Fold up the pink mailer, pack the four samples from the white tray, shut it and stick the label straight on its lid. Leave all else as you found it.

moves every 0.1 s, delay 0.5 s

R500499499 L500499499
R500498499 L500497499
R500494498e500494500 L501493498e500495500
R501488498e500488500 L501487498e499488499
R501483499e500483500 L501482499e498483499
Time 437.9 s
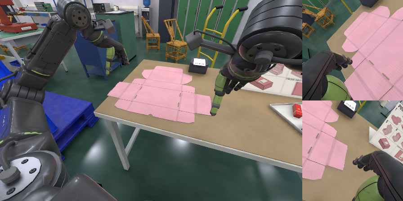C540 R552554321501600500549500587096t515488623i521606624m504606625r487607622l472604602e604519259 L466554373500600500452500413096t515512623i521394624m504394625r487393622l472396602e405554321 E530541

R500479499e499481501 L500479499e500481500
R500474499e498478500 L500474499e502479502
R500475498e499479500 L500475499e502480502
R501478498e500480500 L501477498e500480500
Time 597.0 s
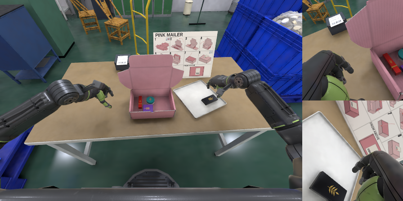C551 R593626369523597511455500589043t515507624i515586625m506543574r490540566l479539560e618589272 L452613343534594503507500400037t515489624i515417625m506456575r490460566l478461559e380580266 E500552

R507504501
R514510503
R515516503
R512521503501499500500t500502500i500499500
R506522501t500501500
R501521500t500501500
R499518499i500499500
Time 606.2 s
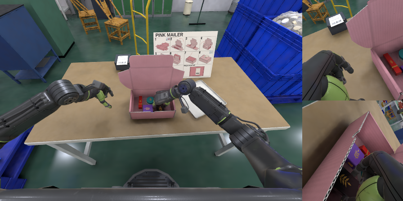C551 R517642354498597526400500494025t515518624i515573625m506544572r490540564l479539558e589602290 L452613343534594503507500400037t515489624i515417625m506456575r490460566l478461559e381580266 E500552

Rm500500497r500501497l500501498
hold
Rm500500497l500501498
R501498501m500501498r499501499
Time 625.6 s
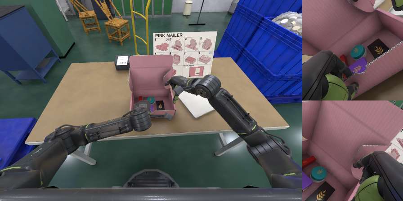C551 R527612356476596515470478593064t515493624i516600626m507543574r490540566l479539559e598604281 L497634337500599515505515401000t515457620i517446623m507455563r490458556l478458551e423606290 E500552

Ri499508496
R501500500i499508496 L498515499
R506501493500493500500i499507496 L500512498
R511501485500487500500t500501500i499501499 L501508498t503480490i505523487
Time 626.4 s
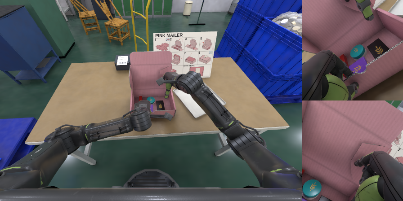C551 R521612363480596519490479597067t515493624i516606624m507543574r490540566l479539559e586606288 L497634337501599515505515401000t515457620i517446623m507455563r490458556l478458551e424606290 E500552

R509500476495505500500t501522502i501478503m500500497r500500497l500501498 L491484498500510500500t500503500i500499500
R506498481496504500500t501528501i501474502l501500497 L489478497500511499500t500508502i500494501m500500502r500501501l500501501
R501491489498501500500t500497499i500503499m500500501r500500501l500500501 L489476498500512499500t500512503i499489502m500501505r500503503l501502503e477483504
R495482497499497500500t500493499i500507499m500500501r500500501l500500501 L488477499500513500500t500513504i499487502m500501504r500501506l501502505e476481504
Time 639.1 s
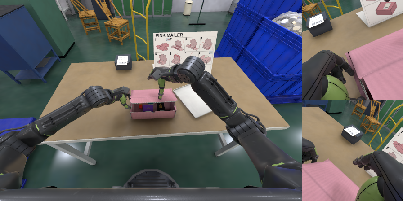C551 R508600350476597507464485592096t516485622i521606624m504608624r487609621l471605602e585597297 L473626349535594502504500400031t516486624i515424625m507456573r490460564l478461559e395593279 E500552

R499523488505504495500t500499500i500503499m500501500r500501500l500501499
R497521488508502495500t500498499
R495519490511500495500t500496498i500505497m500504498r500504498l500504497
R494518496513498498500t500494496i500505497m500504498r500504497l500504497
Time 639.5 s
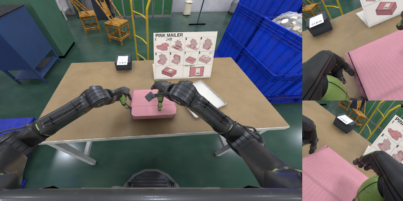C551 R510613344485598516478481596096t515486622i521606624m504608624r487609621l471605602e586606287 L473626349535594502504500400031t516486624i515424625m507456573r490460564l478461559e395593279 E500552

R494516502514497502500t501496497i500502499m500501499r500501499
R494517506513496503500t502489493i501510494m500505496r500505497l500508494
R493516508510496503500t504493497i500504498m500499500r500499500l500502498
R491500504502494501500t505489493i500509494m500506496r500506496l499508494e503496507
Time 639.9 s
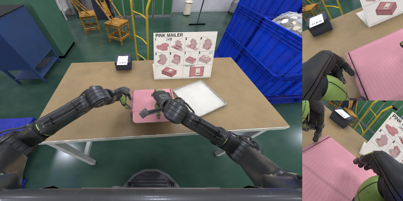C551 R509622340491596526479473594096t515485622i521608623m504609624r487610621l472604602e586610282 L473626349535594502504500400031t516486624i515424625m507456573r490460564l478461559e395593279 E500552

R489481498493491498500t505491494i500509494m500505497
R488470494489490496500t504494495i501510494r500505497
R489468491488490496500i501507495l500504496
R492471489489491496500t500500499i500505496l500503497
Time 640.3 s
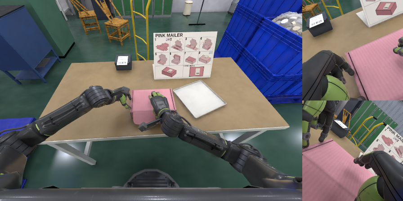C551 R506627342488590543475456586096t511476616i521611622m504613621r487614617l473608600e588614276 L473626349535594502504501400031t516485624i515424625m507456573r490460564l478461559e395593279 E500552

R495474489491492496500t499501500i500504496
R497479495492495496500t498500500i500504497
R499485502494498497500t499507505i500503497
R500491504t499509506i500503497
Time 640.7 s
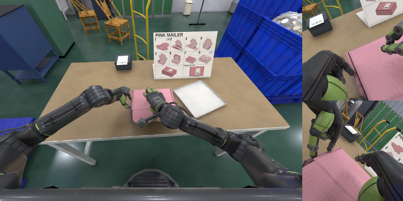C551 R501619339487594531463466587096t517465609i521617619m504618618r487619614l472613596e587609283 L473625349535594502504500400031t516486624i515424625m507456573r490460564l478461559e395593279 E500552

R501496502499500500500t500508505i500503497
Rt500504502i501504497
R501500500i501504497
Ri500504496
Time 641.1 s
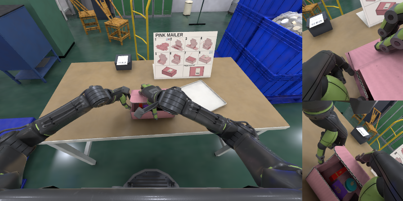C551 R499609336491598517453481586096t515466609i521618619m504619618r487619614l473613596e582603293 L473625349535594502504501400031t516486624i515424625m507456573r490460564l478461559e395593279 E500552

Ri500504497
R502500500i500504497
Ri500503497
Ri500503497
R501500500i500503497
Ri501504497
Ri501504497
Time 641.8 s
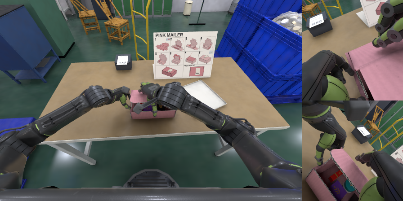C551 R499608336492598515453483586096t515475615i521618619m504619618r487619614l473613596e581601295 L473625349535594502504501400031t517486624i515424625m507456573r490460564l478461559e395593279 E500552

R501499499t502502502i500499499m500498502r500498501l499501499 L498504499
R502496498i500499499 L491495502
R503494496t499505503i500496501m500495503r500495503l499498502 L485486509500502501500r500500501
R503491494501499500500t498505503i500498500m500495503r500496503 L485481515501509502500t499502500i500497500m500500501
R503490493i500496501m500495503r500496503l500496503 L488485517501514503500t499503500i500496500r500500501
R503490493501500501500t500503501m500495503r500496503 L493492517501517503500t500504500m500500501r500500501l500500501
R503491493501500501500t500506503i500497501m500495503r500495503l500494504e503495502 L496496517501518504500t500504500i500496500
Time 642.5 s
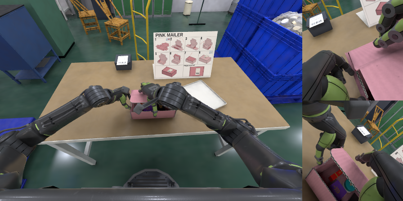C551 R499608336492598515453483587096t516476616i521615620m504618619r487618615l473612596e581601295 L472625349534594501504500400033t516487625i515422625m507456573r490460564l478461559e394592278 E500552

R504491494m500495503r500494503 L498498517501517504500
R504490494501500500500t500510504i501497501m500495502r500494502l500495503 L499498518501517504500t500503500i500497500
R504491493t500505502m500494500r500495501 L499498517501518503500
R503491494501499501500t500503502i500498500m500495500r500495500 L498498516501518503500t500502500i500498500
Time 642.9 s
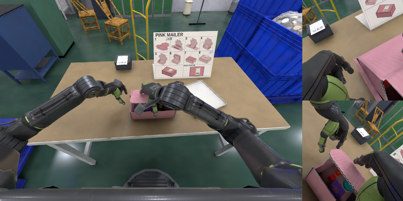C551 R500605334491598516452482586096t515481619i521608623m504613622r487614618l472610598e581600295 L467620354532595498492500400037t515489625i515418625m507456573r490460565l478461559e392587280 E500552

R502492495t500501500i500500499m500495500r500495500l500502499 L497499516502517504500
R502495496t500502501i500501499m500496500r500495500l500503498 L499498517502517504500t500502500i500498500
R501497497t500505500i500505498 L500498516501518504500t500502500i500498500
Rt500511502i500503499m500498500l500499501 L503498515502518504500t500503500i500497500
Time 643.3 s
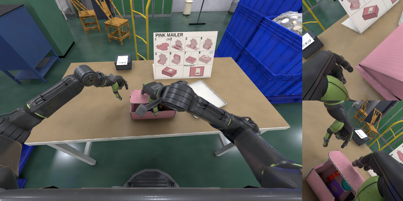C551 R501601331491598517452480586096t515489623i521600626m504606626r488606621l472603603e582599296 L464619363524597490463499407044t515493625i515413625m507456574r490460566l478461560e396583287 E500552

Rt500503500i500506498l500496502 L509499513502518503500
Rt500499500i500504498 L515499510502518503500t500502500i500498500
Rl499500500 L522499507503518503500
Rl500503499 L527499505503517502500t500502500i500498500
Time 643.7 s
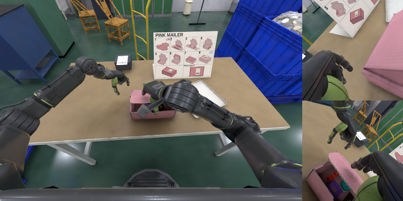C551 R502599330490598518452479585091t515491624i521595627m504600625r488600621l472604603e583598296 L463619369516598486442498418046t515495625i515412625m507456574r490460566l478461560e400581293 E500552

L531500505503517502500
L532500505503518502500t500502500i500498500
Rt500507501i500505499m500498500l500497501 L532500504503518502500
Rt501521502i500498500m500495500 L532499504503517502500t500502500i500498500
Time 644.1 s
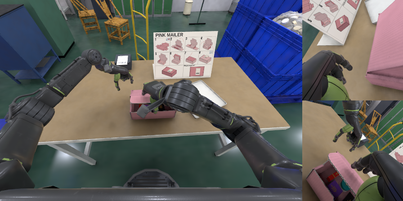C551 R502598329490598518452479585085t515497625i521596627m504598625r488599621l472599605e582598296 L466619375508599485422496438050t515497625i515409625m507456574r490460566l478461560e411578301 E500552

Rt500499499i501503498m500501500 L531499504504517502500
Rt500492499 L529503503504516502500t500502500i500498500
L525511502502514502500
Ri500505498 L519519500502511502500
